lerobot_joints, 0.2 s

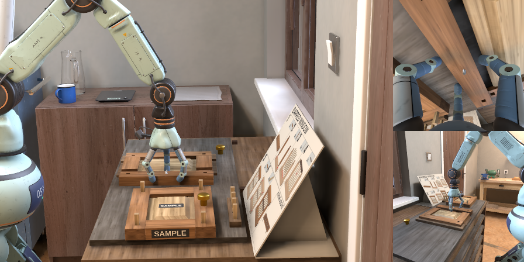R joints 0 30 112 1 30 -32, 439 -2 47, 0 1 -100, 86 51 1, 76, tips 0 -45 146, 43 25 147, -39 21 146. Torso joints 265. Base. Camera 532 -1832 672, 0 97 -26, 100 -1 -2
{"j1.pos": 0.4, "j2.pos": 30.0, "j3.pos": 111.8, "j4.pos": 0.9, "j5.pos": 29.7, "j6.pos": -31.6, "grip.pos": 54, "thumb_x.pos": 0.0, "thumb_y.pos": -44.8, "thumb_z.pos": 145.7, "index_x.pos": 43.2, "index_y.pos": 25.3, "index_z.pos": 146.9, "middle_x.pos": -38.6, "middle_y.pos": 20.7, "middle_z.pos": 145.9, "t1.pos": 265.0, "forward.pos": 0.0, "left.pos": 0.0, "turn_left.pos": 0.0}

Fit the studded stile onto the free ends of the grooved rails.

{"j1.pos": 0.5, "j2.pos": 30.0, "j3.pos": 111.8, "j4.pos": 0.9, "j5.pos": 29.7, "j6.pos": -31.6, "grip.pos": 58, "thumb_x.pos": 0.0, "thumb_y.pos": -48.8, "thumb_z.pos": 146.7, "index_x.pos": 42.1, "index_y.pos": 24.3, "index_z.pos": 146.9, "middle_x.pos": -42.6, "middle_y.pos": 24.7, "middle_z.pos": 146.9, "t1.pos": 265.0, "forward.pos": -0.1, "left.pos": -0.1, "turn_left.pos": 0.0}
